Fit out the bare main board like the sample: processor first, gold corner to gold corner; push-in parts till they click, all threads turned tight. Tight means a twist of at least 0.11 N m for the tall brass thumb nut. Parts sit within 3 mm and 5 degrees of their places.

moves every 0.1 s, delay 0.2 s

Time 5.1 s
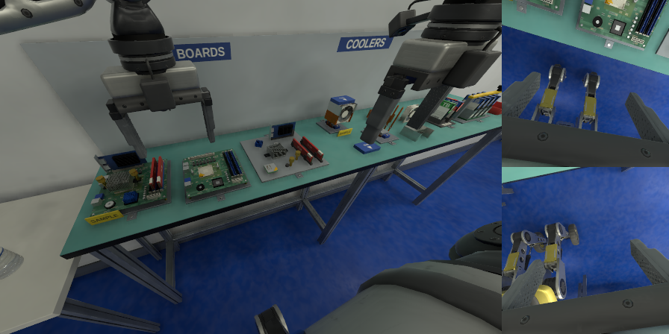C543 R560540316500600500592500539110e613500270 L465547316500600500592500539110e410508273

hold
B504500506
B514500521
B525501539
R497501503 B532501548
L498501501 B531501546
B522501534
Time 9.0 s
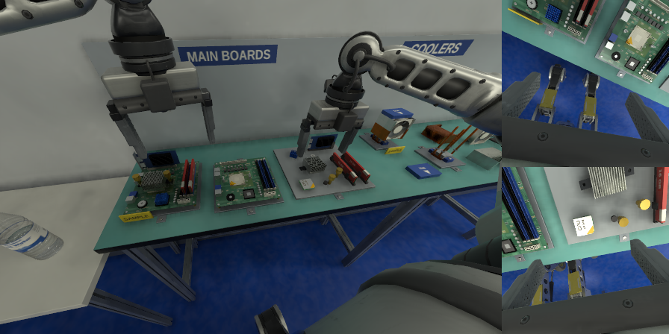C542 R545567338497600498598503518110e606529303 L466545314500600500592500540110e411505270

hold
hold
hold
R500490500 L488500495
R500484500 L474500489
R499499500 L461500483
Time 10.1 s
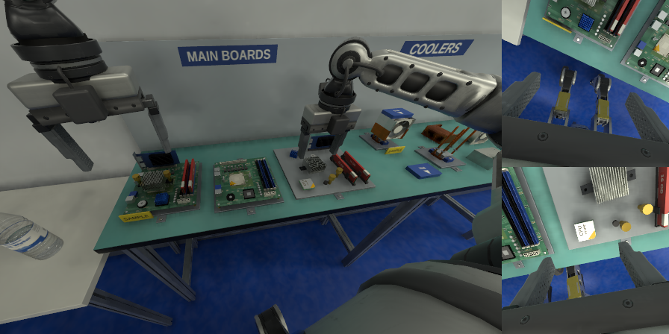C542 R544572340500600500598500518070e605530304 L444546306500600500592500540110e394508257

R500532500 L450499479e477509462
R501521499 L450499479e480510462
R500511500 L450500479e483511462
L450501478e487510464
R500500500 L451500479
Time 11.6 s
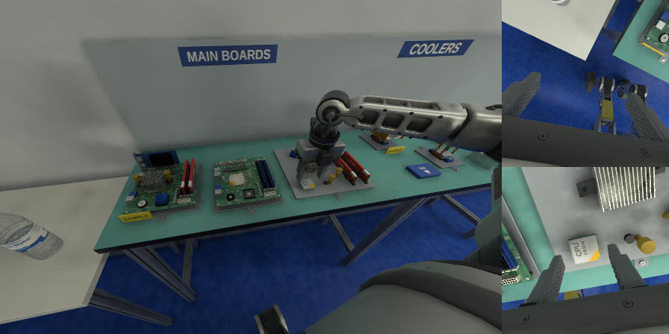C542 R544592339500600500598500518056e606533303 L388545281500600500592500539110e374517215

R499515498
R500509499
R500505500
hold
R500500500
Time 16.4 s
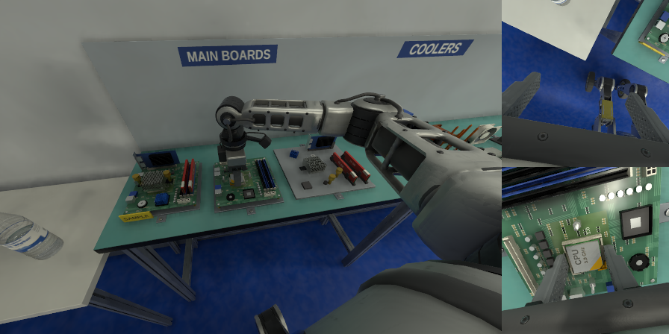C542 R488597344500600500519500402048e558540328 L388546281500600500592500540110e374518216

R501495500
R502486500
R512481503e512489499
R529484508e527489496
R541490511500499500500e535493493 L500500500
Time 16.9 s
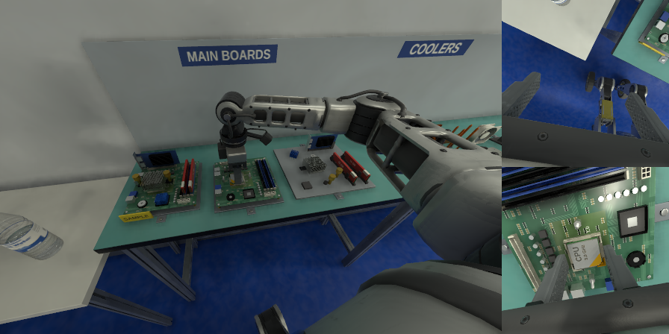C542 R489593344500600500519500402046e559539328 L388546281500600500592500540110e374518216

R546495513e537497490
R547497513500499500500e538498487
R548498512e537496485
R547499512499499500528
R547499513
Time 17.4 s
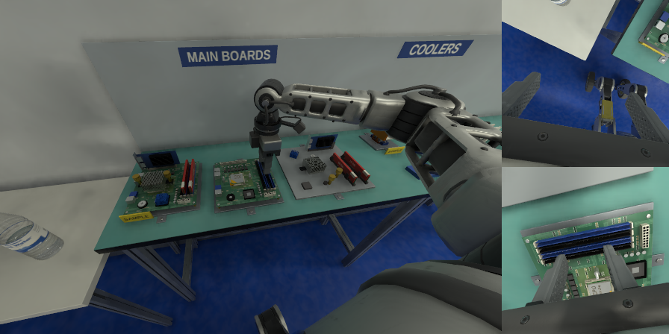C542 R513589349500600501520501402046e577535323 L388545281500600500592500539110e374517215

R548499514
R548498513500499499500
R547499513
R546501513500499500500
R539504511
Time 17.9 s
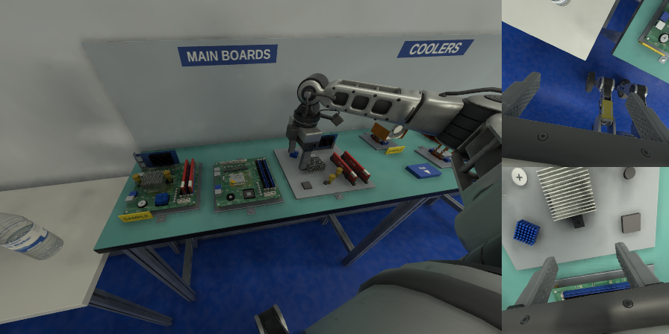C542 R539588357500600500522500402074e594534314 L387546281500600500592500540110e374518216

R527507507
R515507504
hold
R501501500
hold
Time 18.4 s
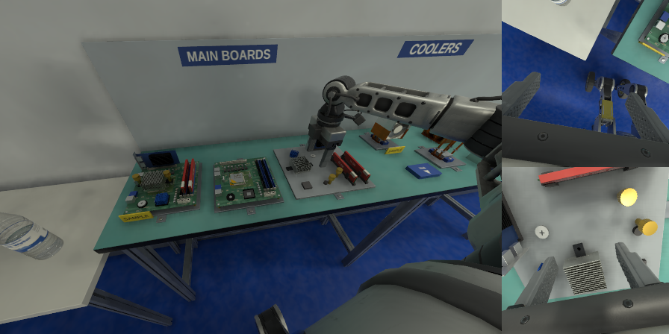C542 R555591362500600500522500403074e602534307 L387546281500600500592500540110e374518216

hold
R487499500500499500500
R474497500500498500494
R471499500500498500500
R476502500500498500500
R486502500
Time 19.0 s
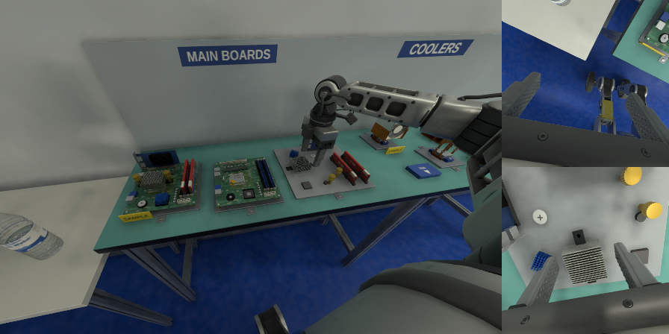C542 R547590362500600500524500403069e599534310 L387546281500600500592500540110e374518216

hold
hold
hold
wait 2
R500507500
R500513499
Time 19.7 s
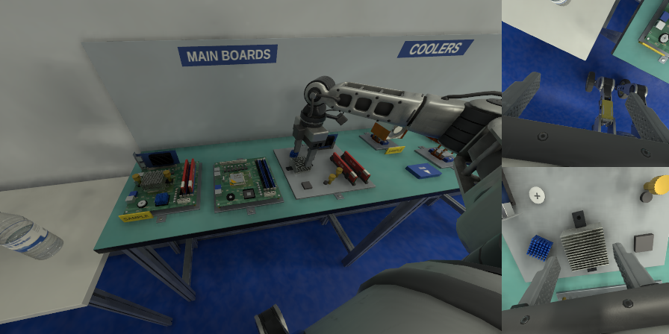C542 R542591362500600500526500403068e596535313 L387546281500600500592500540110e374518216

R500515499
R500513500
R500510500
R500506500
hold
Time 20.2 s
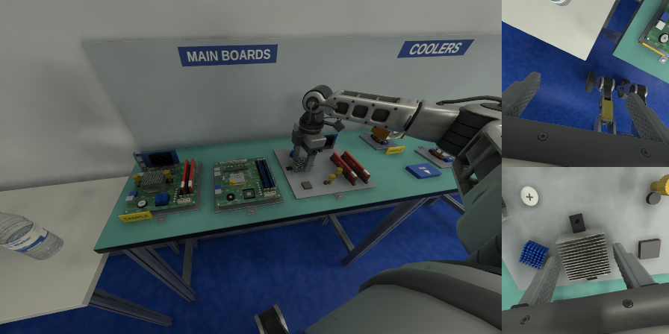C542 R542597361500600500526500403068e596537313 L388546281500600500592500540110e374518216

hold
R500500500500500500460
R500500500500500500460
R500500500500500500460
R500500500500500500490
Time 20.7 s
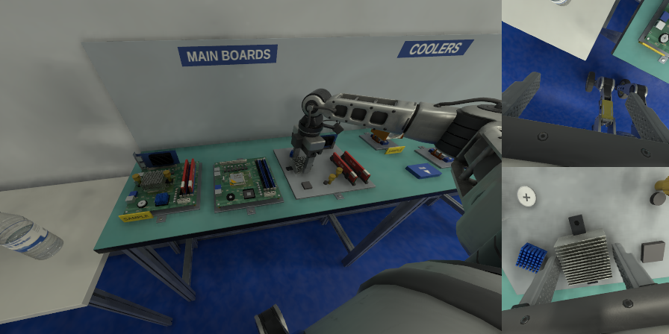C542 R542598361500600500526500403055e596537313 L387546281500600500592500540110e374518216

R500500500500500500490
R500500500500500500490
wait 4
R497491499e499495501
R491482497e496491504
R477480493501501500500
R463483488500502500500
R457487486
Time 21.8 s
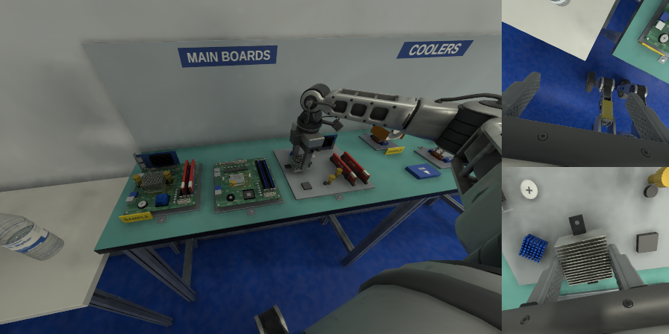C542 R540593360500600500525500403055e595535313 L388546281500600500592500539110e374517215

R455490486500502500500
R454492485
R454492485500501500500
R455492485500502500500
R455493485500502501500
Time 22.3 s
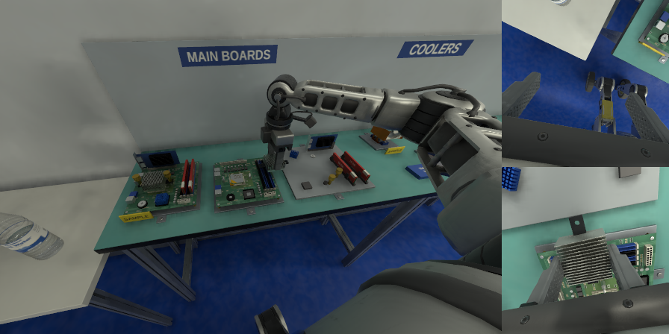C542 R515587352500600500522500402055e582534321 L388545281500600500592500539110e374517215

R455495485500502501500e464496511
R457498486
R469504490500501500500
R482508494
R492507497
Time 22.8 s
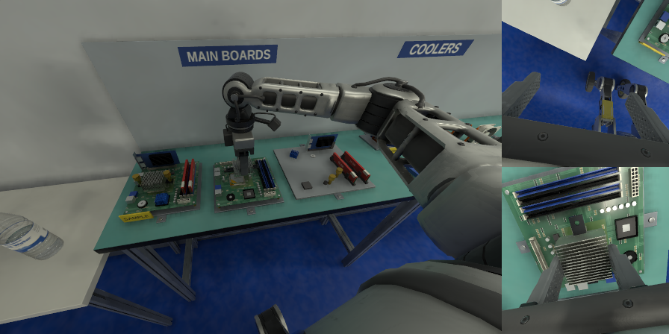C542 R491585344500600500519500402055e563533327 L388545281500600500592500539110e374517215

hold
hold
hold
R500503500
R500507500
R500510500500501500500
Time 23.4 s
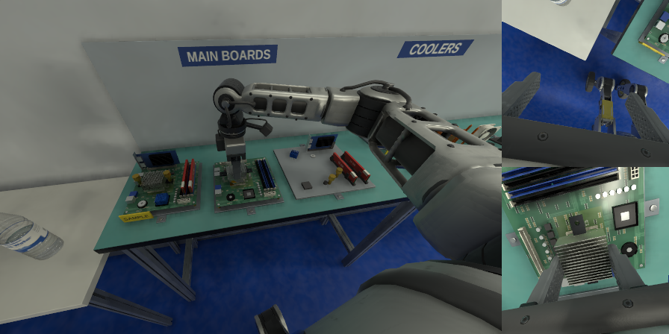C542 R488587343500600500518500402055e559534328 L388545281500600500592500539110e374517215

R500510500
R500509500
R500506500
R500503500
hold
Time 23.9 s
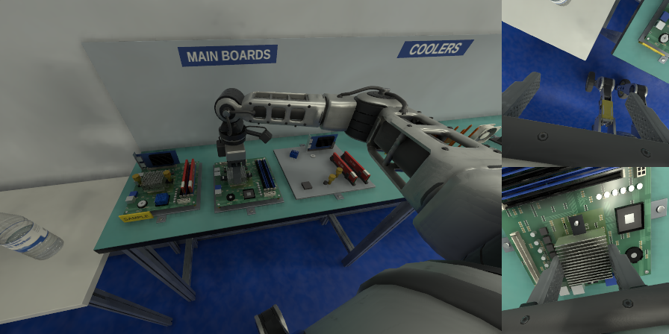C542 R488592343500600500518500402055e559536328 L388545281500600500592500539110e374517215

hold
R500500500
hold
hold
hold
R500500500500500500511
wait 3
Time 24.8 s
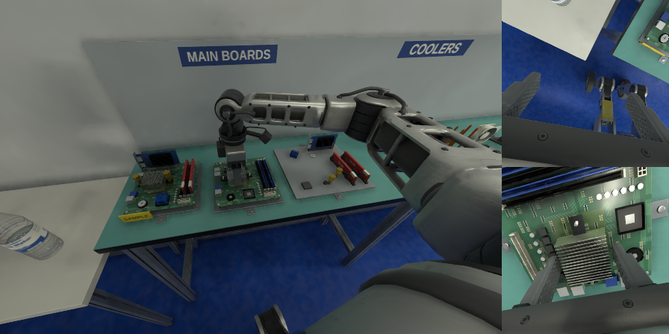C542 R488592343500600500518500402066e559537328 L388545281500600500592500539110e374517215

R500497500
R500488500
R505481502
R515479508
R526481514
R537487520
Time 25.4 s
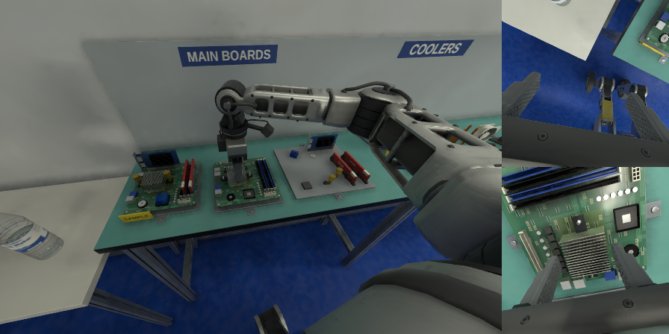C542 R490587344500600500518500402066e560535328 L388545281500600500592500539110e374517215

R544493523
R546496525
R546497525
R546497525
R546497524500499500466
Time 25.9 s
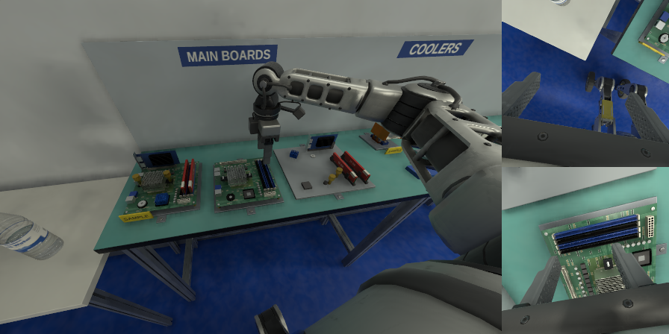C542 R512581356500600500518500402066e575532324 L388545281500600500592500539110e374517215

R546497524
R546497525
R546497525
R545497524
R545497524
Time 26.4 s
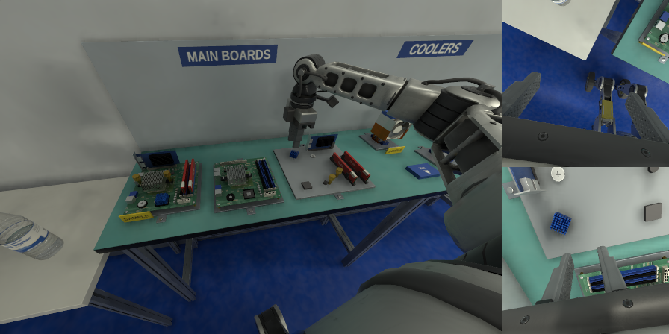C542 R537579369499600500519500402032e587531318 L388545281500600500592500539110e374517215

R545498525
R546499525
R541501522
R530505515
R517507509501500499500
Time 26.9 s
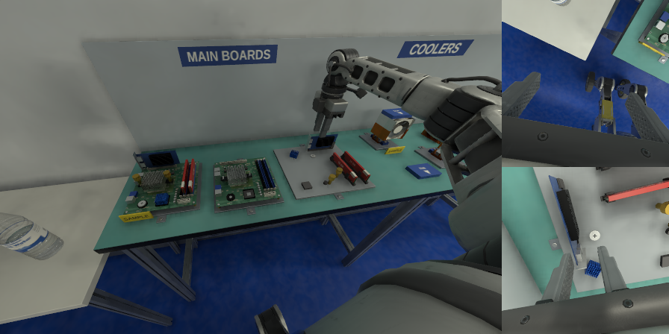C542 R563578383499600499518500402032e590531316 L388545281500600500592500539110e374517215

R507505505
hold
R500500500
hold
R500503500
R499510500
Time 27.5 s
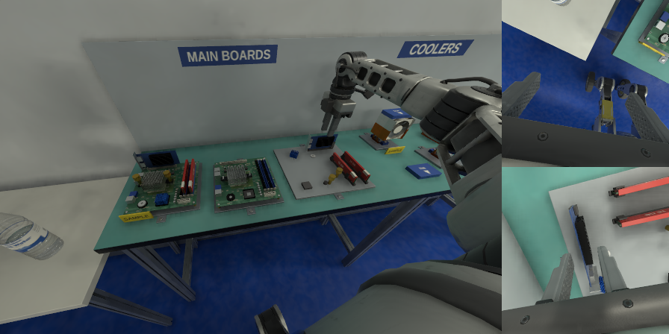C542 R569580386500600500518500402032e589531317 L388545281500600500592500539110e374517215

R499516500e501500500
R500517500e500503500
R500515500e500505501
R500511500
R500505500500500500500
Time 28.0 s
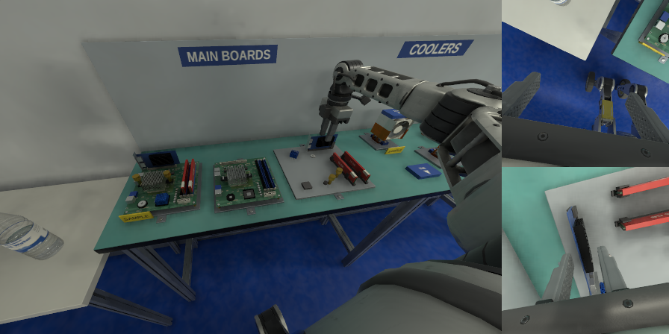C542 R569586386500600500518500402032e590532317 L388545281500600500592500539110e374517215

R500502500
hold
hold
R500500500500500500468
hold
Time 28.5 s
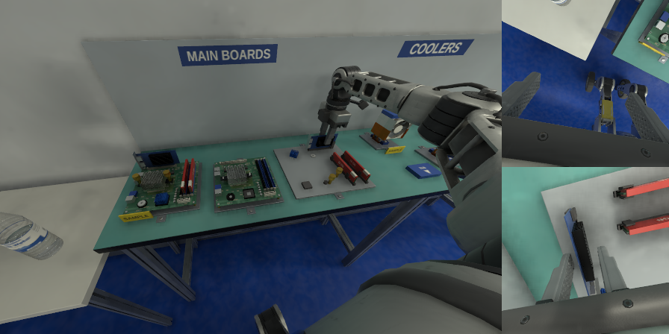C542 R569590387500600500518500402032e589534318 L387546281500600500592500540110e374518216

hold
hold
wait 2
R500493499
R500485499
R500481500
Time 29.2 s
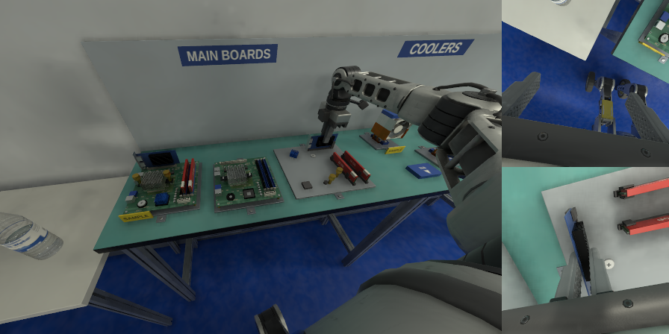C542 R569590387500600500518500402012e589534318 L387546281500600500592500540110e374518216

R500481500
R498481499
R493482498
R478485494
R462490489
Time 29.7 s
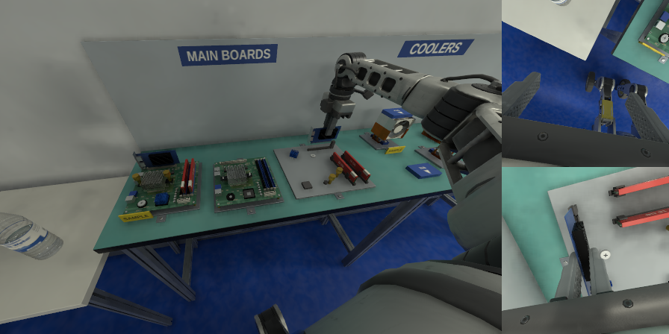C542 R569581387500600500518500402012e589531318 L388546281500600500592500540110e374518216

R453495487
R450500486
R448503485
R448502485
R448502485
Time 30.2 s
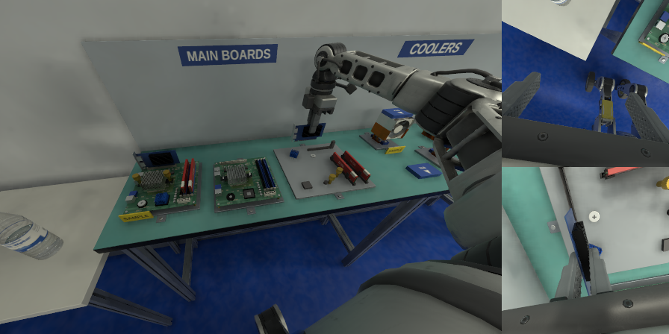C542 R549576381500600500518500402012e586530320 L388546281500600500592500540110e374518216

R449502485
R449503485
R449502485
R449502486
R449502486
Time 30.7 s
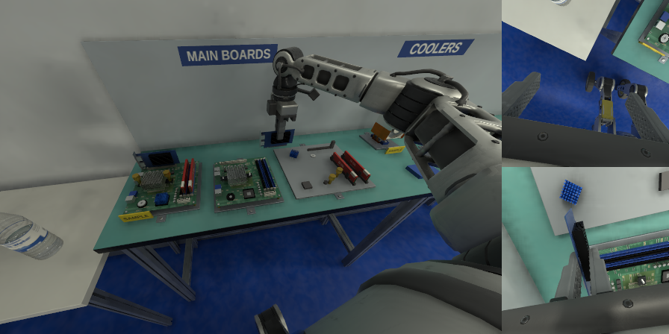C542 R520578373500600500518500402012e573531325 L388546281500600500592500540110e374518216

R449503486
R452505486e464499505
R463508489e472500502
R476509493e481502501
R489506497
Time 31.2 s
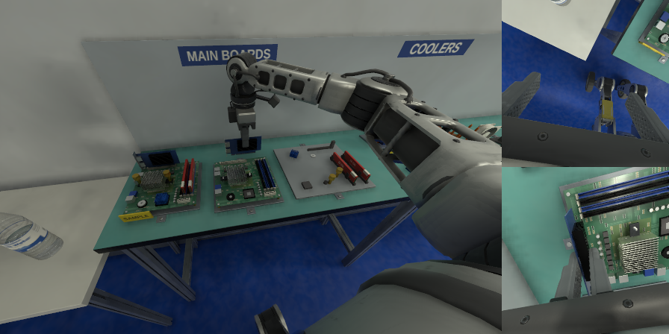C542 R492580365501600500518500402012e554531329 L387546281500600500592500540110e374518216

R497502500
R500500500
hold
R500500500
R500505500
R500510500499500499500
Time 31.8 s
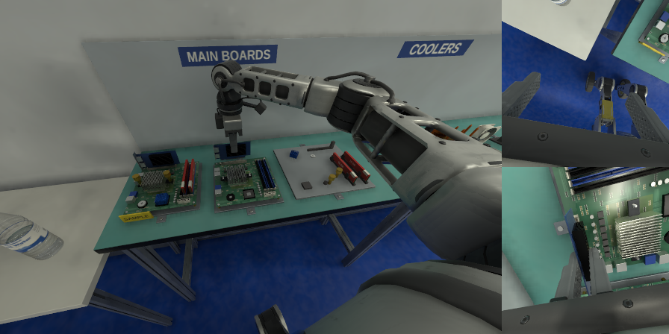C542 R485582362500600500518500402012e549531329 L388545281500600500592500539110e374517215

R500510500
R500508500
R501508500
R502508499
R503511499
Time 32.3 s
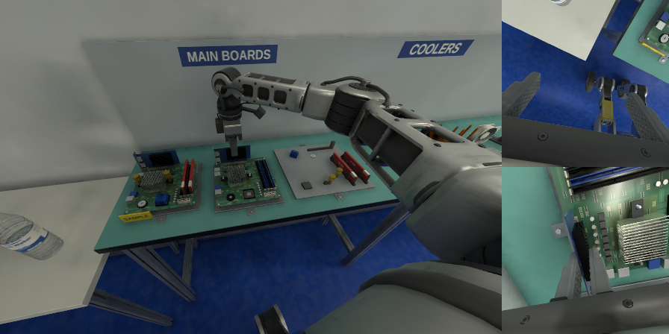C542 R485586362501600499518499402012e548533329 L388545281500600500592500539110e374517215

R503515499
R504519499
R504522499
R504522499
R504521498
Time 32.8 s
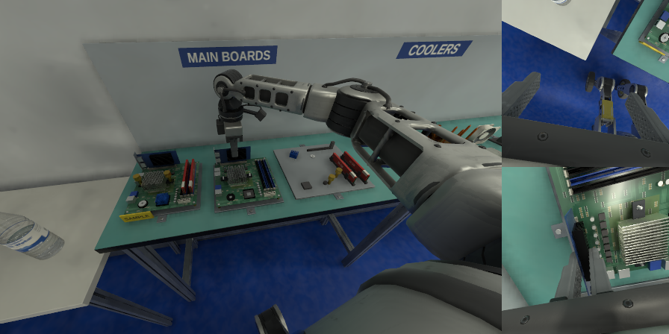C542 R485587363499600500518501402012e549534329 L388545281500600500592500539110e374517216

R503515499
R502509499
R501503499
R500499500
R500497500
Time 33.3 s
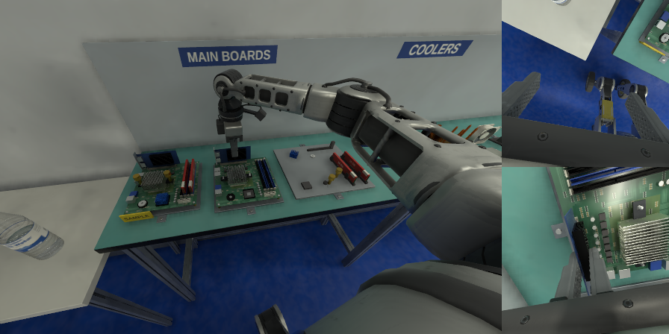C542 R485587363500600500518500402012e549534329 L388545281500600500592500540110e374517216

hold
hold
R500500500500500500500
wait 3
R500500500500500500510
hold
hold
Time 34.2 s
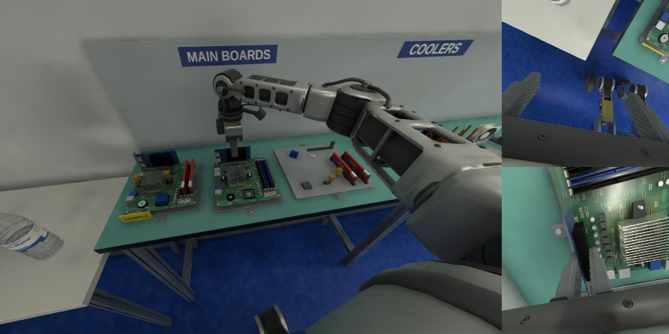C542 R485586362500600500518500402012e549534329 L388545281500600500592500539110e374517215

hold
R500497500
R500487500500500499500
R502479500500502499500
R507476501500504500500
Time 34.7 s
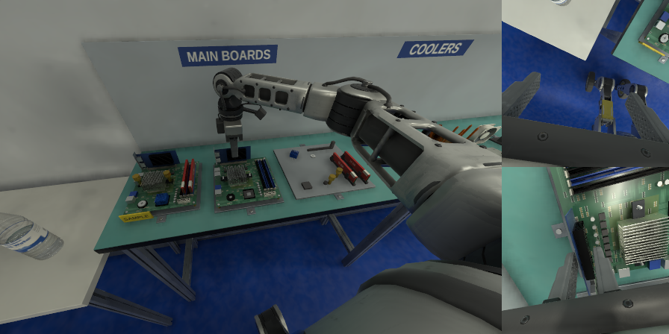C542 R485585362500600499518499402022e549533329 L388545281500600500592500539110e374517215

R517482505500507500500
R531493509500512500500
R542504512500515500500
R546510513500515500500
R545513513500514500522
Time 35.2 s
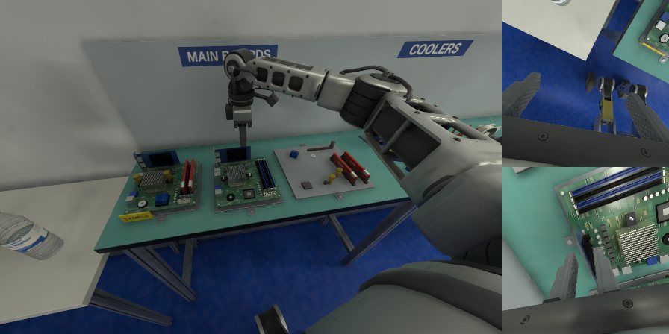C542 R496577365500600500504500400022e555529329 L388545281500600500592500539110e374517215

R544514512500513500500
R545514512500513500500
R545513513500513500500
R544513513500513500500
R543515512500514500500
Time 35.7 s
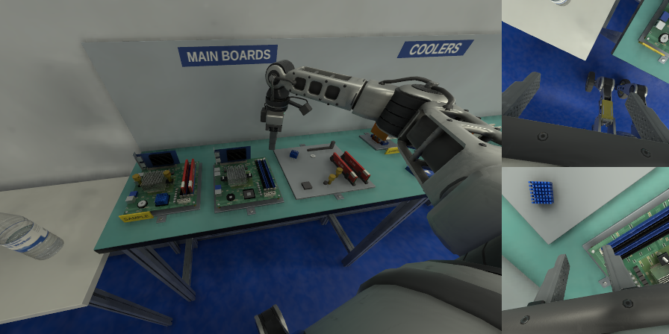C542 R521584372500600500477500403044e573533325 L388545281500600500592500539110e374517215

R538516511500514500500
R527515507500509499500
R515512504500504499500
R506506502
hold
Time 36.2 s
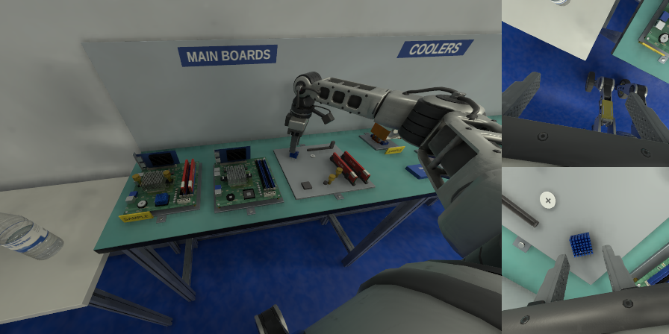C542 R540592378500600500457500410044e583535320 L388545281500600500592500539110e374517215

hold
R499508500
R499516500
R500515500
R500509500
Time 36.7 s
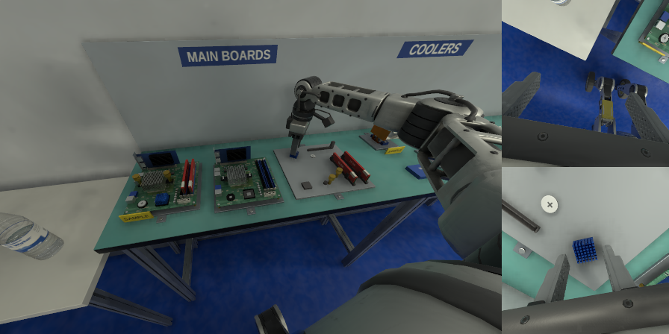C542 R541595378500600500456500410044e584536320 L388545281500600500592500539110e374517215

hold
hold
R500500500501501500460
R500500500501501501460
R500500500500500500469
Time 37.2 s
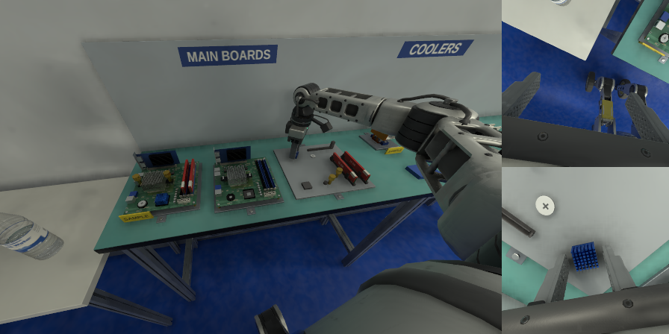C542 R541599378500600500456500410044e583538320 L388545281500600500592500539110e374517215

hold
hold
hold
R497490496500502500500
R492481490500506500500
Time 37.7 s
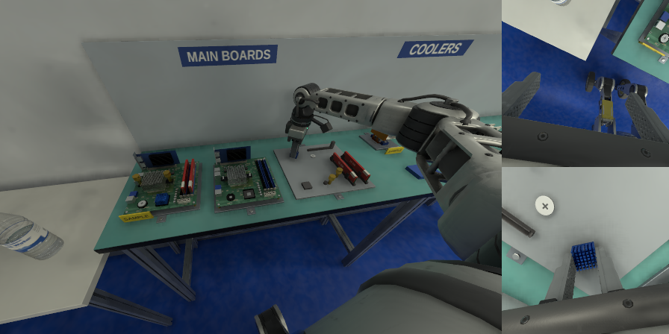C542 R541599378500600500456500410026e583538320 L388545281500600500592500539110e374517215

R481482478500514501500
R471488467500521500500
R466493462500522500500
R465496460499521500500e497497502
R465498460499520500500
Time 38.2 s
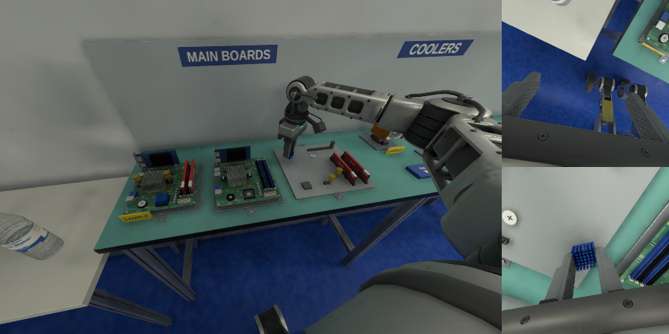C542 R531591367500600501436501424026e585536319 L388545281500600500592500539110e374517215

R465497460499519500500
R465497460499520500500
R465498460500520500500
R465499461500522500500
R467500463500523501500
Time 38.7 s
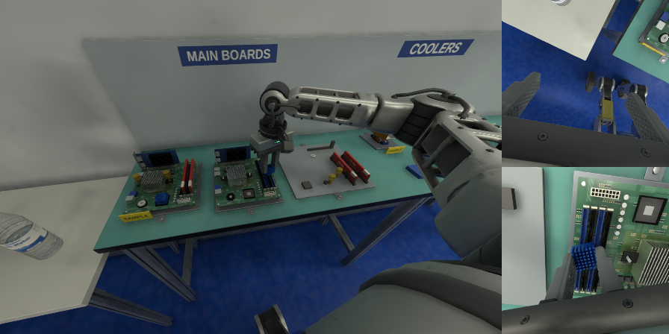C542 R511590345501600500412501453026e581536322 L387546281500600500592500540110e374518216

R475504471499517501500
R484507481499511500500
R492506491
hold
R500500500
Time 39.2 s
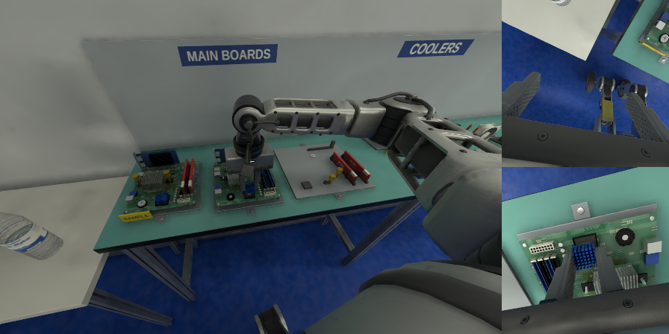C542 R498592329501600500402501481026e570539326 L388546281500600500592500540110e374518216

hold
R500501500
R500505500
R501509500
R501510500
R501509500
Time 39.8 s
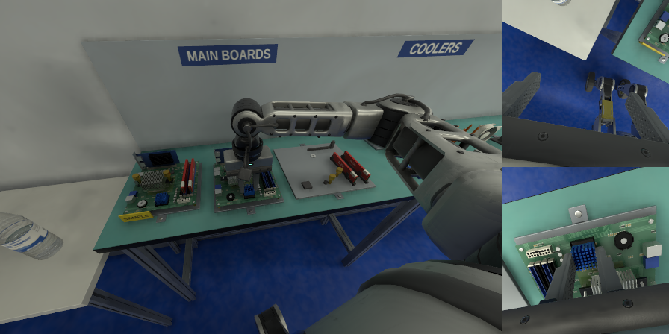C542 R497594329500600500402500482026e569540326 L388546281500600500592500540110e374518216

R501509500
R502512500
R503516500
R503518499
R503519499
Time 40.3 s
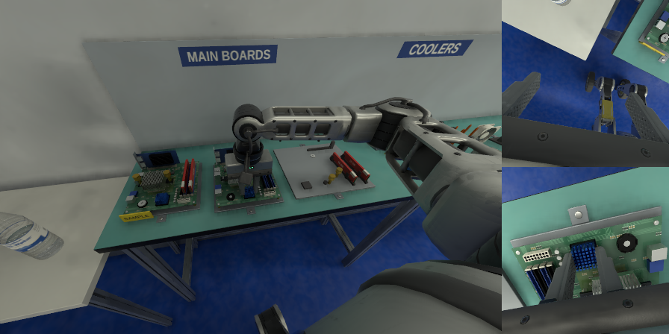C542 R498596330500600500402500481027e570541326 L387546281500600500592500540110e374518216

R503518499
R503513499
R502508499
R501503500499500499500
R500499500e498495501
